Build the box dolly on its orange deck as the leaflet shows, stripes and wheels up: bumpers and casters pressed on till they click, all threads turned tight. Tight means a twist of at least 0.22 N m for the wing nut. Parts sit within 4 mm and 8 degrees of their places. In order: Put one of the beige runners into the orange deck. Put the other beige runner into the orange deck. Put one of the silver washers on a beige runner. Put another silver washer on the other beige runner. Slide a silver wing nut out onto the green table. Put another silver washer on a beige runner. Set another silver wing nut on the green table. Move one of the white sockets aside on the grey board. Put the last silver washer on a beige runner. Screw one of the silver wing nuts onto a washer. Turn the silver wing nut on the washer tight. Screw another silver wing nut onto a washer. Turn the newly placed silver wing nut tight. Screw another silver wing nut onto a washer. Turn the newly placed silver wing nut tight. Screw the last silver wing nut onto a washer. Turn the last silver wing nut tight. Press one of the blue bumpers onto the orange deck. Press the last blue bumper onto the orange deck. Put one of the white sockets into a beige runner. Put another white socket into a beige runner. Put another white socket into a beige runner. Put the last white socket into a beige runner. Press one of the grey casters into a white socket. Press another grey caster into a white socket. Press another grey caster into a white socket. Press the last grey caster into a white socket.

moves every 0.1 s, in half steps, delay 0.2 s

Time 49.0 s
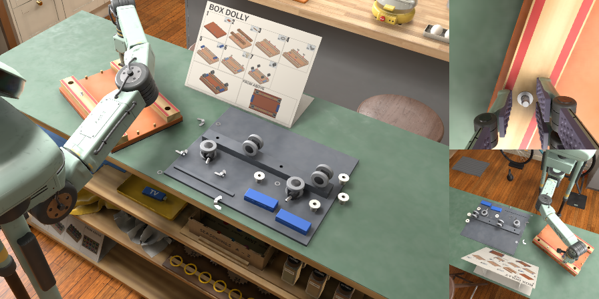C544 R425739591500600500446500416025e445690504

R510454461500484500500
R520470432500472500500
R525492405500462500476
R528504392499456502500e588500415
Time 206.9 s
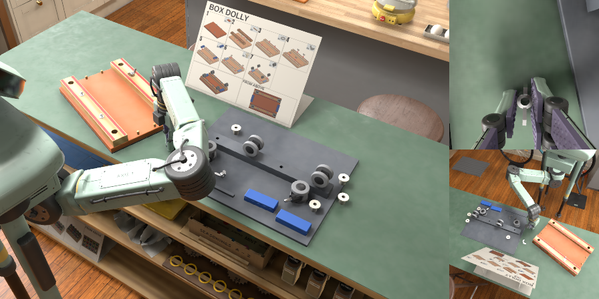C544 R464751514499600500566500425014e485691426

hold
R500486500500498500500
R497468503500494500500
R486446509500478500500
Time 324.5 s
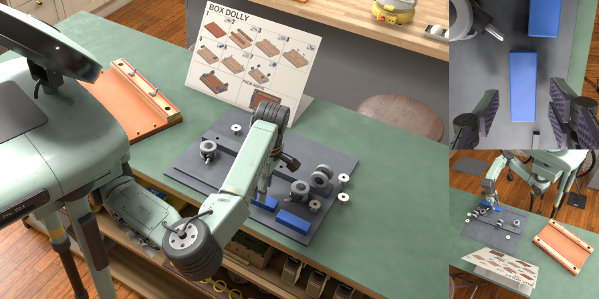C544 R530738457499600500451500413051e489693378

hold
hold
R498500499
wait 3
R500508500
R500520503
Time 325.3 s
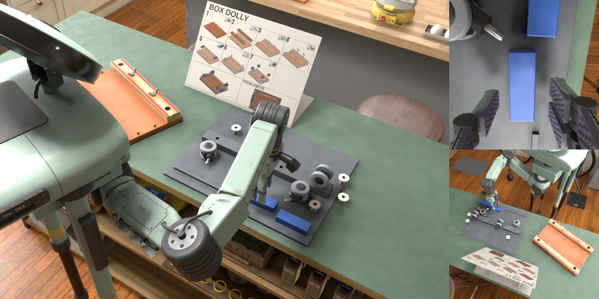C544 R530738457500600500451500413051e488693378

R500534503
R500540503
R500534500
R500526500
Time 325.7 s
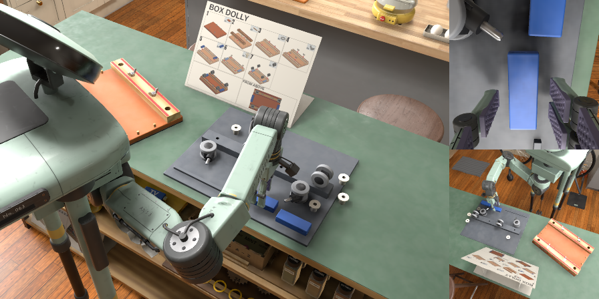C544 R530743457499600500451500413050e489695378

hold
hold
R500500500
R500500500498500499466
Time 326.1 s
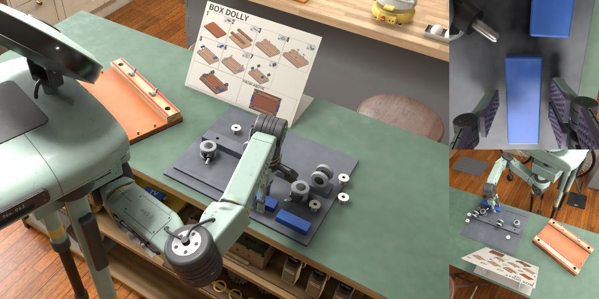C544 R530747457499600500451500413051e489697377

hold
hold
hold
hold
hold
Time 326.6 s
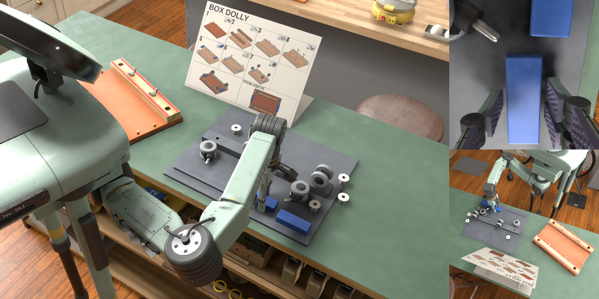C544 R530747457500600499451499413038e489697378

hold
hold
hold
hold
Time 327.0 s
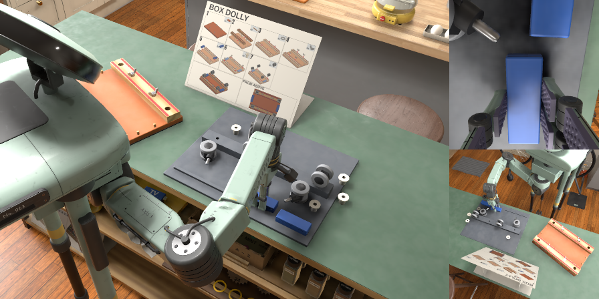C544 R530747457500600499451499413032e489697378

R499486502
R495466506
R477446520500494500500
R457434540500488500500
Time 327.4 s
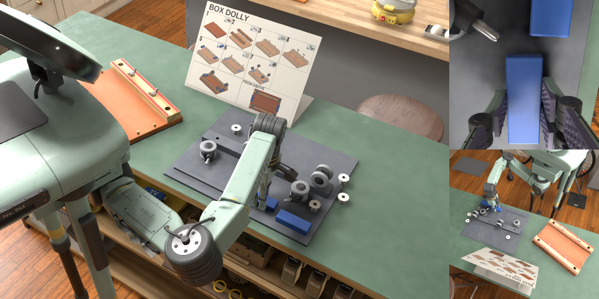C544 R530746457500600499451500413031e489696378

R435444562500484500500e520468531
R419460578502480501500e531474543
R408478587502478501500
R404488588500476503500
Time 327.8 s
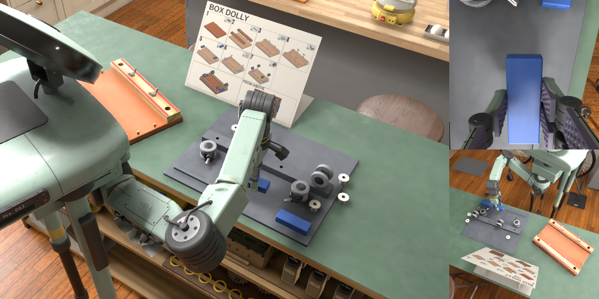C544 R523735463501600499456500410031e491689382

R404494588500476503500
R407496588502476501500
R407496588502476501500e556494597
R402494590502476501500e560502614
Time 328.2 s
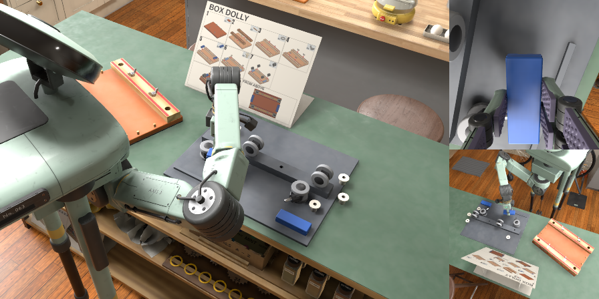C544 R501731484501600499474499404031e499682395

R404496591502476501500e551500627
R405496590502476501500e542502638
R408496587502478501500e524496636
R407496588502478501500e515504646
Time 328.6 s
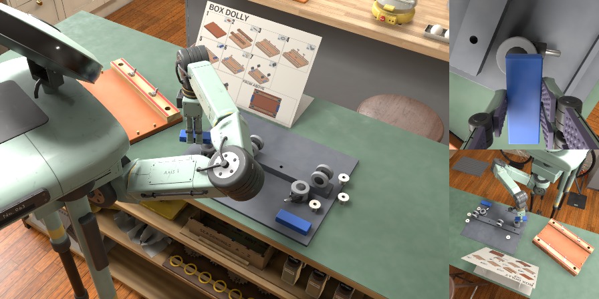C544 R481730504501600499491499400031e510679420

R405494590502476501500e503504649
R407494588502476501500e485498641
R408496587502478501500e477514645
R408496587502478501500e464514638
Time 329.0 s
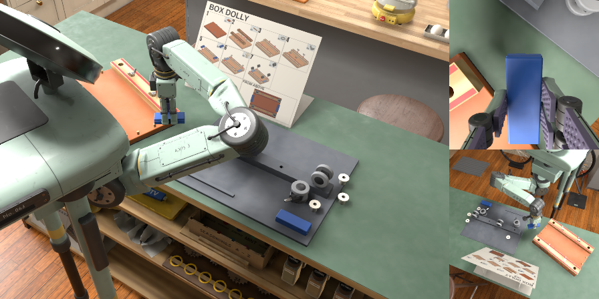C544 R461728523501600499509499400031e514679451

R405496590502476501500e446498628
R405496590502476501500e435490616
R405494590502478501500e429494608
R408496590503478500500e420496600
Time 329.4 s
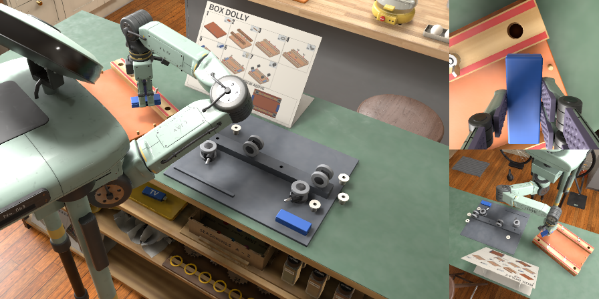C544 R441727542500600499526499403031e506680481

R409496588503476500500e417502592
R407496588503476500500e409504585
R405500590503478500500e403510580
R409508588502478501500
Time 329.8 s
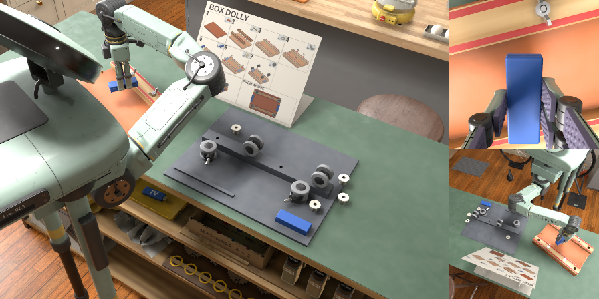C544 R420726561500600499542499409031e488679504

R420522579503480503500
R433536567504482501500
R459540544503488500500
R483536520
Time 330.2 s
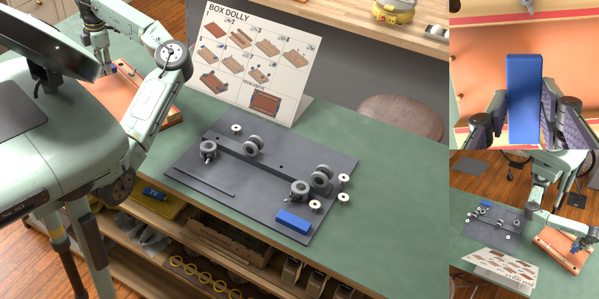C544 R401728579500600498557499418031e467682521

R499522507
hold
R502500501
hold
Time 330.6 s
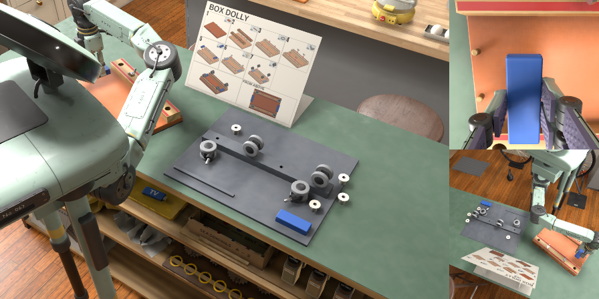C544 R395735585500600500561500421031e461686525

hold
hold
R494504513
R485508529
R475514547
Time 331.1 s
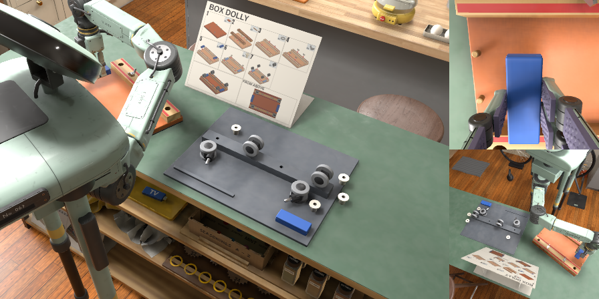C544 R395735585500600500561500421031e461686525

R471518557
R477522544503498500500
R488522526
R496514510
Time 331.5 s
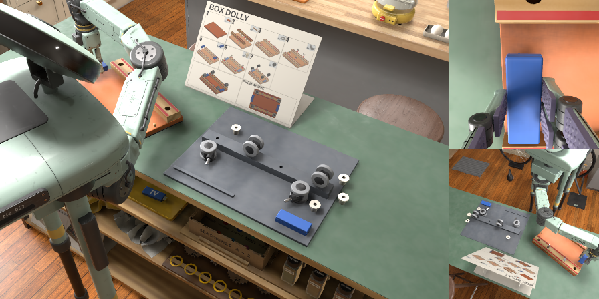C544 R390738595500600499561499421031e451689529

R500508503
R500508500
R500510500
R500510500
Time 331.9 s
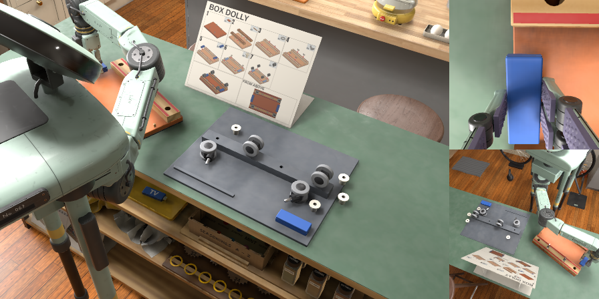C544 R389741598500600500561500421031e448691530

hold
hold
R500506503
R500504503
R499502502
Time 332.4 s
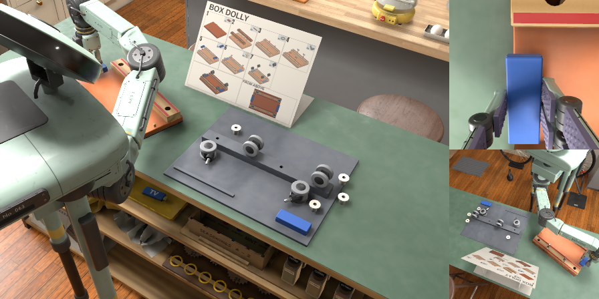C544 R389741598500600500562501421031e448692530

hold
R498498499
R498498496
hold
R503500497
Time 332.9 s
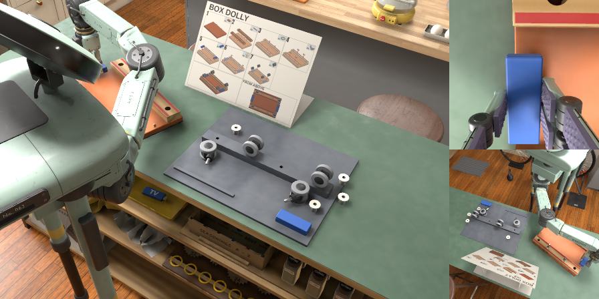C544 R389742598500600500561500421031e448692530

R504500498
R506500500
R504500501
R503500503498500499500
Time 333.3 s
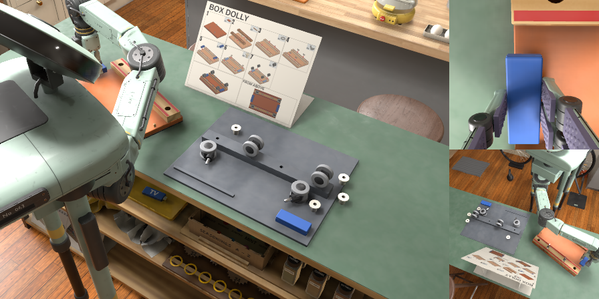C544 R389742597500600501561501421031e448692530

R500504500
R500506500
hold
hold
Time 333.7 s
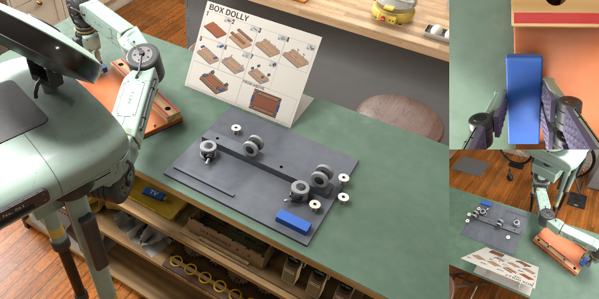C544 R389742598500600500561500421031e448692530

R501500498
hold
R500502500
R500510500
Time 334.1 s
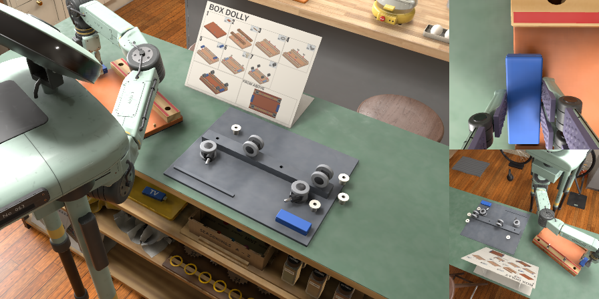C544 R389742598500600500561500421031e448692530

R500518500
R501522498
R501526498
R501520498
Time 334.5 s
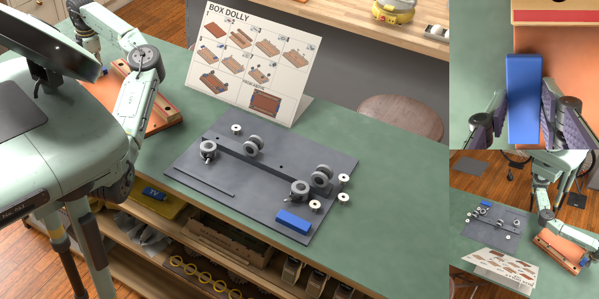C544 R389744598500600500561500421031e448693530

R501510498
R501502498
R501496498
R501494498
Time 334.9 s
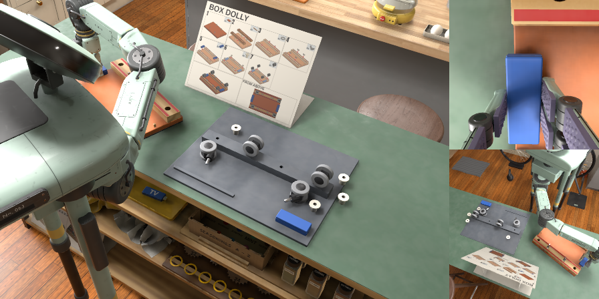C544 R389744598500600500561500421031e448693530

hold
hold
R501496498
R501500498500500500511
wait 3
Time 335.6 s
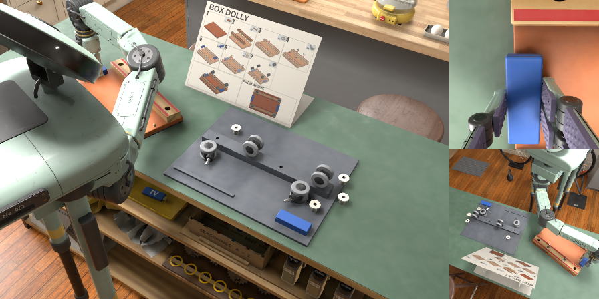C544 R389744598501600500561500421033e448693530

R500500500
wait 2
R501486498
R504468495500500500508
R520448480500504500500
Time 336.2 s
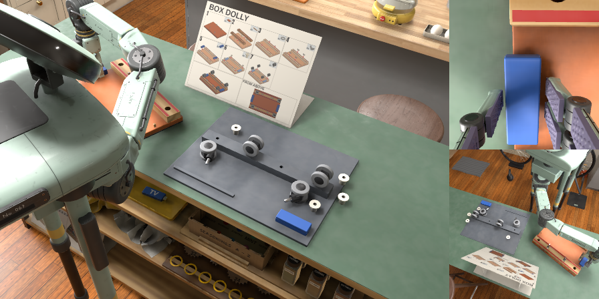C544 R389744598500600500561500421042e448693530

R540440463500508500500
R563450441499514502500
R581466422499518502500
R588484415499520502500e614482443
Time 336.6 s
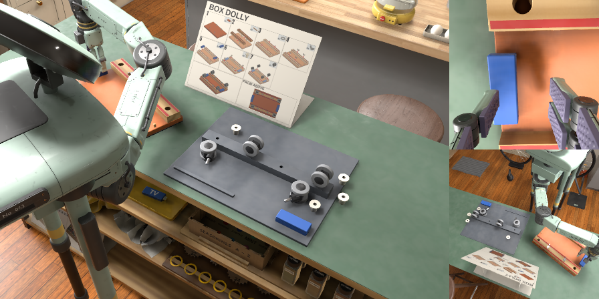C544 R395733592500600501558500418050e453687527

R589496413497520500500
R589502413497520500500
R592502410497520500500
R592502410497520500500
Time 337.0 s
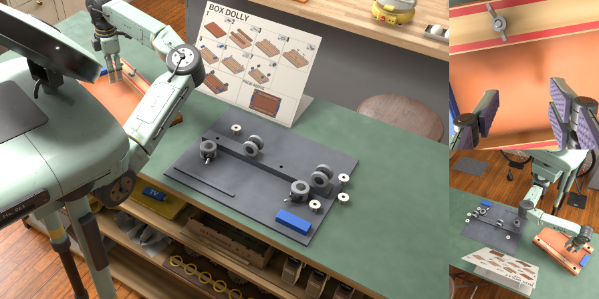C544 R414730573500600501545501411051e477682515

R593504412497520500500e583500408
R593504412498520499500e577506403
R591504412497518500500
R591504412497520500500
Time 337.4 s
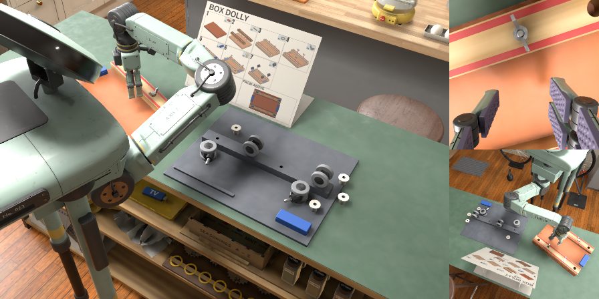C544 R431730556500600501533501406050e497680495

R589504413497520500500
R592504410497520500500e547520379
R591504412497520500500e537524379
R592504413498520499500e527526375
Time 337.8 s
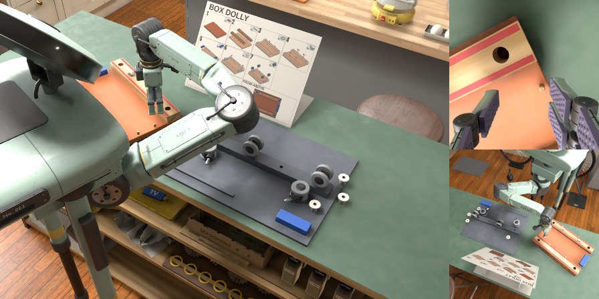C544 R453731535500600501517501402051e511682470

R593504412498520499500e518530370
R591504412497520500500
R593504412497520500500e488512362
R592502413498518499500e471500363
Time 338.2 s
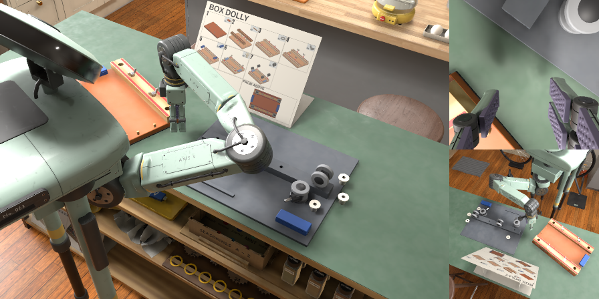C544 R472732515500600501502501400051e518688443

R591502412498520499500e463504372
R591504412498520499500e451496380
R591504415498520499500e448500393
R592502413498520499500e440492402
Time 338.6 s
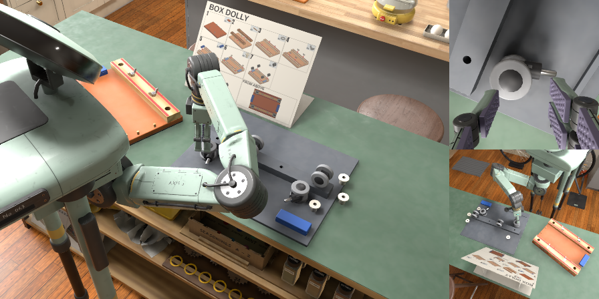C544 R492733496500600501488501401051e512691413

R589502413500520500500e439492417
R592502410500520500500
R591504412498520499500e457512443
R592504413498520499500e452486455
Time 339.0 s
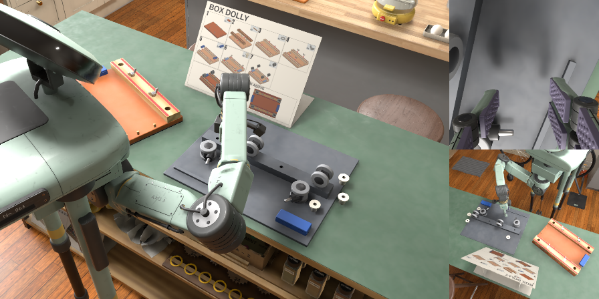C544 R511733477500600501473501404051e500690391

R593504412498520499500e455484463
R592504410498520499500
R590506416498518499500
R586508421498518499500
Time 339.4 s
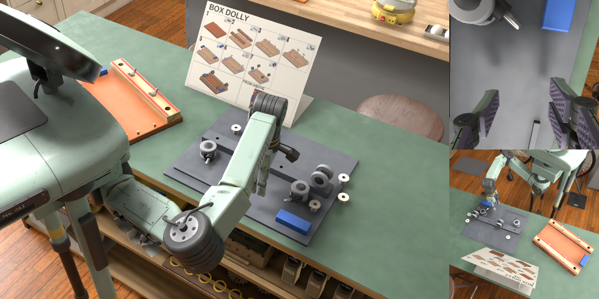C544 R531734458499600501459500409051e489690380

R573512431498516499500
R554516451500512497500
R532516472500506497500
R512510489498502499500
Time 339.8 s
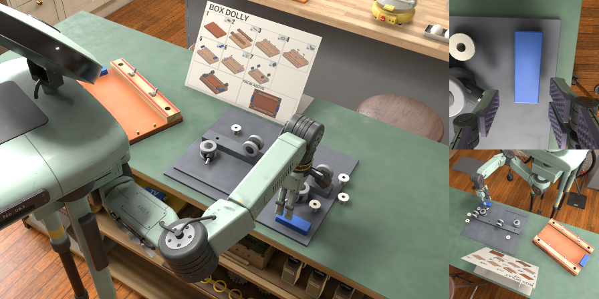C544 R546736443499600500449500414050e487692377

hold
hold
hold
hold
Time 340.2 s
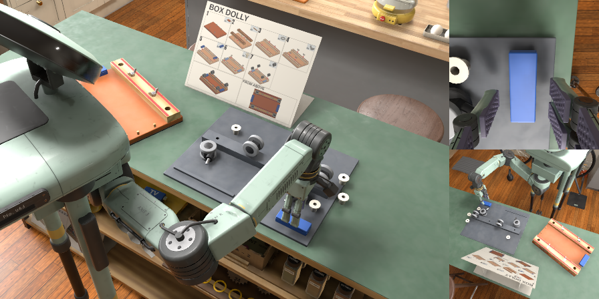C544 R550738439500600500447500415051e487694377

R502508501
R500520503
R500532503
R499538502
R500536500
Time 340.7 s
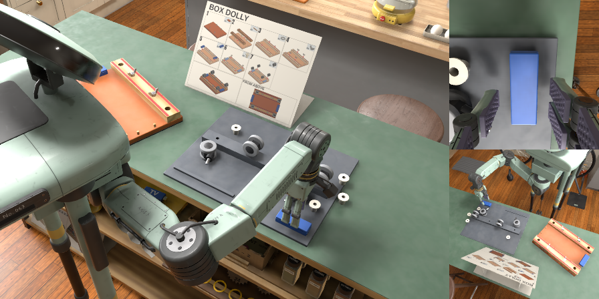C544 R550740439500600500447500415050e487694377

R500526500
R500514500
hold
hold
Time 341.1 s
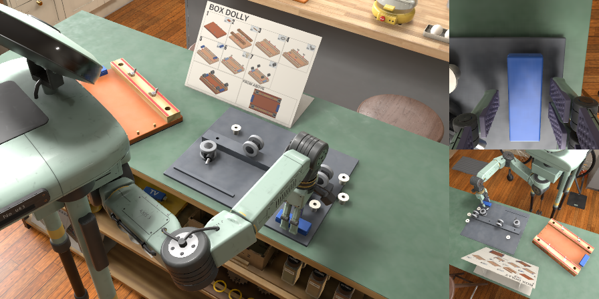C544 R550746439500600500447500415051e487698376

R500498500500500500466
hold
hold
hold
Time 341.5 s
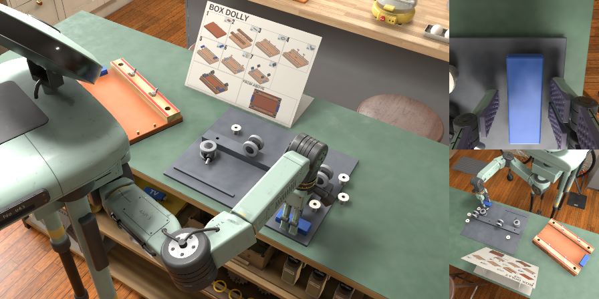C544 R550747439500600500447500416048e487698376

hold
hold
hold
hold
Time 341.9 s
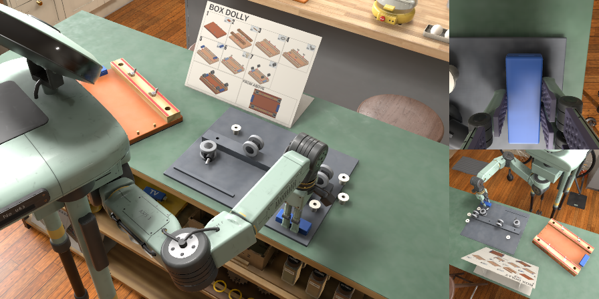C544 R550747439500600500447500415032e487698376

hold
hold
R499484502
R493466505500498500500
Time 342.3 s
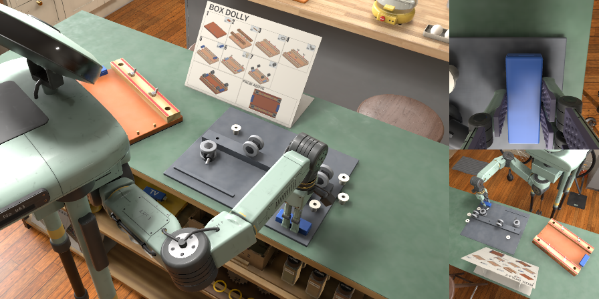C544 R550747439500600500447500415031e487698376

R474446520500490500500
R451436537500482500500
R424448556500474500500e498478506
R407468570502468501500e503490505
